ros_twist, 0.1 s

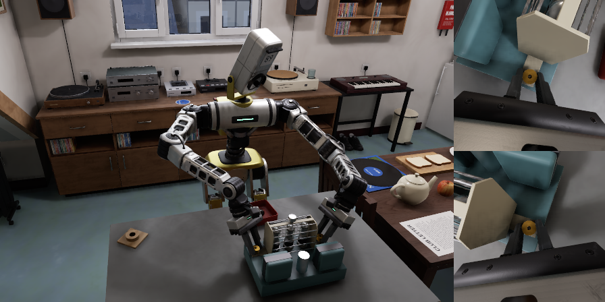R 634 -98 75, 43 27 -86, 54 -84 0, 24. L 626 138 74, 11 -49 -86, -98 -21 0, 24. Base. Camera 1403 -371 856, -86 20 -47, 21 98 1

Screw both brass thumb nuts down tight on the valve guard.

right_twist: {linear: {x: 0.003, y: 0.003, z: 0.000}, angular: {x: 0.01, y: -0.02, z: 1.41}}
right_gripper: {position: 0.034}
left_twist: {linear: {x: 0.002, y: -0.001, z: 0.000}, angular: {x: 0.05, y: -0.04, z: 1.38}}
left_gripper: {position: 0.034}
cmd_vel: {linear: {x: 0.000, y: 0.000}, angular: {z: 0.00}}
